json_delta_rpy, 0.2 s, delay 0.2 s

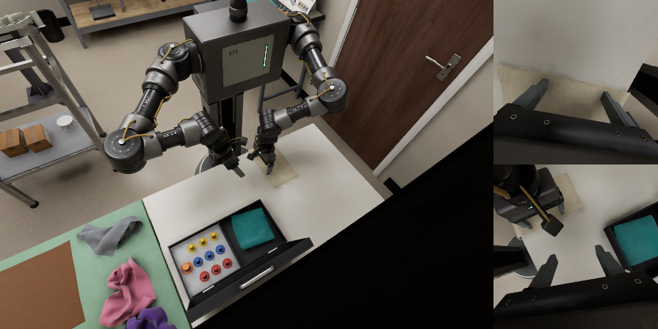R 389 -172 971, 24 38 -89, 96 -24 16, 72. L 359 -29 854, 0 0 -100, -100 -1 0, 100. Base. Camera 865 -448 1835, -46 30 -84, 49 87 5

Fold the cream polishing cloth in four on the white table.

{"right": {"position": {"x": 4.3, "y": 4.5, "z": -1.4}, "rotation": {"roll": -0.4, "pitch": -0.9, "yaw": 0.0}}, "left": {"position": {"x": 2.8, "y": 3.0, "z": 16.4}, "rotation": {"roll": -0.3, "pitch": -0.7, "yaw": 0.0}, "grip": 0.88}}
